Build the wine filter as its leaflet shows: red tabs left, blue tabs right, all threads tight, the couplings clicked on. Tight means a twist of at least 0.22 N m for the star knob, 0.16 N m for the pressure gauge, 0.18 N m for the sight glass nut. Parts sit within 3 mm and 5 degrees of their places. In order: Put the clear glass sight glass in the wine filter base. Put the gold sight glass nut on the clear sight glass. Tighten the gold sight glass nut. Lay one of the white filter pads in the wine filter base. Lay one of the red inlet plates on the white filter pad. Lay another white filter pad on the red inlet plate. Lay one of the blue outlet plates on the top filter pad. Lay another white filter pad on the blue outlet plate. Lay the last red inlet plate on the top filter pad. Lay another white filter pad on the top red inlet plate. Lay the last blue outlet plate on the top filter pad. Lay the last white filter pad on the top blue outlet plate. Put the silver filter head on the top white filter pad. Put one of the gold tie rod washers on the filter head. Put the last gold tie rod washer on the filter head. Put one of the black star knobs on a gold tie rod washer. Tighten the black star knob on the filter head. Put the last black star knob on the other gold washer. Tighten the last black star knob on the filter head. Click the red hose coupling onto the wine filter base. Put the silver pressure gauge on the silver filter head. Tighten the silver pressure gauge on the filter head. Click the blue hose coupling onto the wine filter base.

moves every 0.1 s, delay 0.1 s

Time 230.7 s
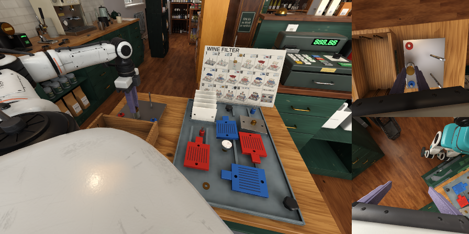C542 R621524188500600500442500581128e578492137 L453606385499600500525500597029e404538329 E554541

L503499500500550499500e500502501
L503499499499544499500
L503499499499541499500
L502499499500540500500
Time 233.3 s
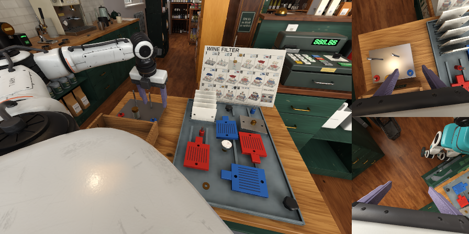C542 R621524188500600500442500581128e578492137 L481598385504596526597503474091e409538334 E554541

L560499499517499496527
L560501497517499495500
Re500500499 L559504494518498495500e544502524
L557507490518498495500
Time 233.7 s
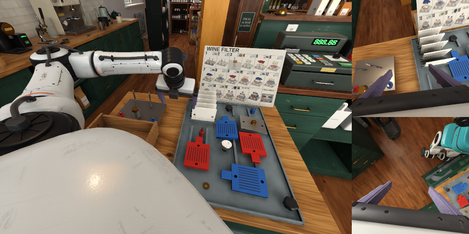C541 R621524188500600500442500581128e578492137 L507598384509586550597503478128e424539345 E554541

L552510486518499495500
L542516481516499495500
L531517481513499496500
L520515483509500497500
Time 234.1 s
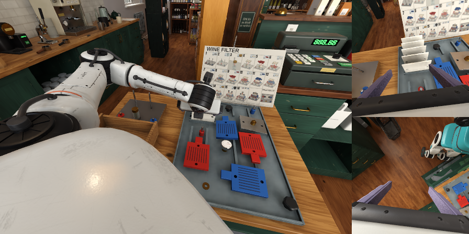C542 R621525188500600500442500581128e577492137 L528604377513570570598502480128e446543353 E554541

L510510489505500498500
L504505495502500499500
hold
hold
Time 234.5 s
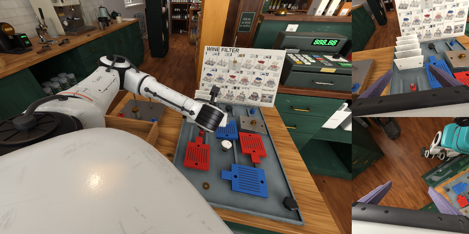C541 R621525188500600500442500581128e578492137 L532608373514565575598501481128e456547354 E554541

hold
hold
L501506509501500500500
L502513518
L502515519
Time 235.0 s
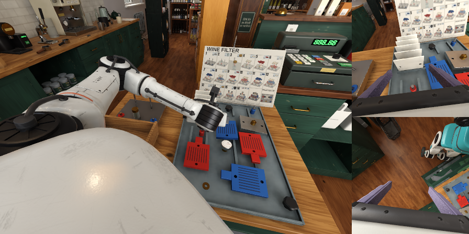C541 R621525188500600500442500581128e578492137 L532610376514565575598501481128e456547354 E554541

L502514515
L502510511
L502506507500500500460
L501503503500500500460
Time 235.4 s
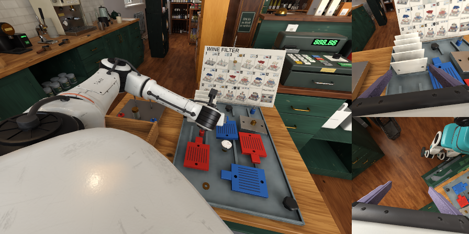C541 R621525188500600500442500581128e578492137 L533615382514564575598501481128e455549353 E554541

L500501501500501500460
hold
L500500500500500500460
L500500499500500500490
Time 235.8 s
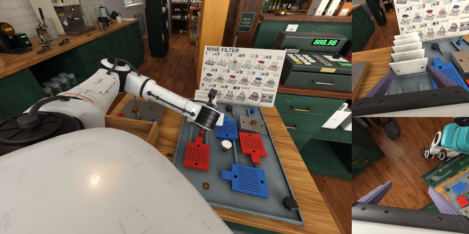C541 R621524188500600500442500581128e578492137 L533615383514564575598501480109e455549353 E554541

L500500500500500500490
L500500500500500500490
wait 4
L500482500
L500463500
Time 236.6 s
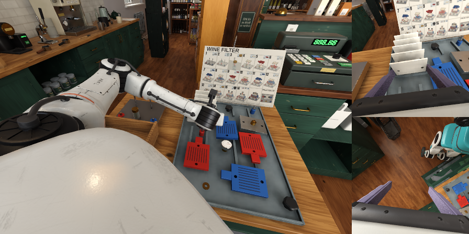C541 R621525188500600500442500581128e578492137 L533615383514564575598501480109e455549353 E554541

L499453500
L498452502500498498500
L491456508498491490500e485484499
L481462514495483481500
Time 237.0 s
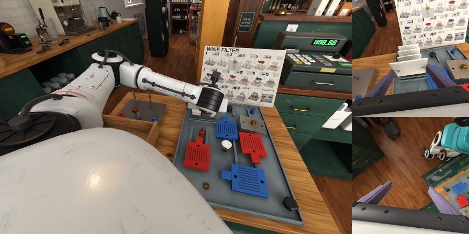C541 R621525188500600500442500581128e578492137 L533597383515565575598500481109e452543354 E554541

L474475519493477474500
L471489521493474471500
L470497522493473470500
L470500521492473470500
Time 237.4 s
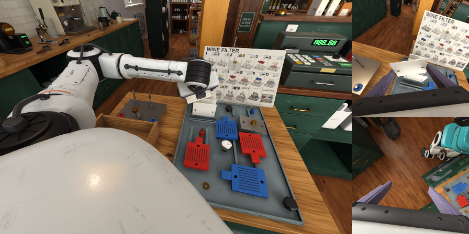C541 R621525188500600500442500581128e578492137 L523586390514566573593465514109e439540351 E554541

L468501519492472471500
L468500518492472471500
L467501515492472471500
L466501513492472471500
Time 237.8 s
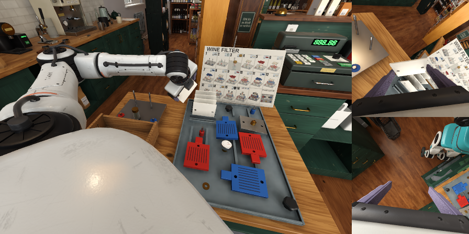C542 R621525188500600500442500581128e578492137 L509586399514569571555434552109e425539345 E554541

L465501511492472471500
L465501510492471472500
L464500508492471472500e475499480
L464501506492471472500e475502478
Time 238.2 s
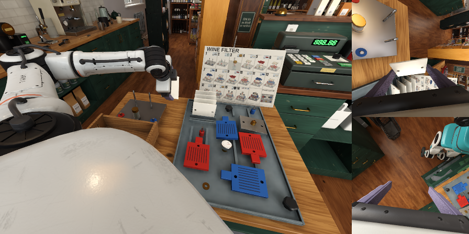C541 R621525188500600500442500581128e578492137 L494586404515571569496431572109e412537337 E554541

L463501505492470472500
L462501504492470472500
L462501504492470473500
L463501504492471474500
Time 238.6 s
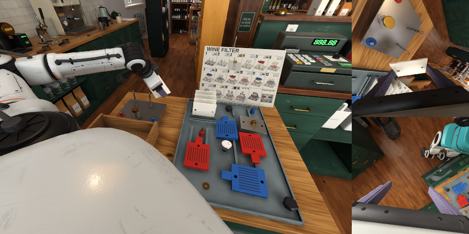C542 R621525188500600500442500581128e578492137 L478587406515573567439454564109e401537326 E554541

L465502503492472475500e485508477
L469504503493475478500
L477508502495482484500
L485511501497488491500
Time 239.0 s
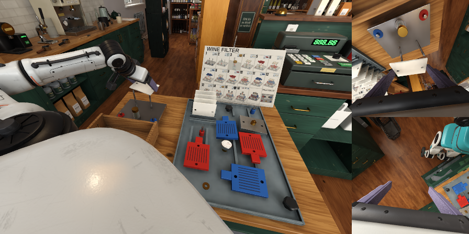C541 R621524188500600500442500581128e578492137 L463587408515575565407490534109e395540317 E554541

L493507501499494496500
hold
L500500500500500500500
hold
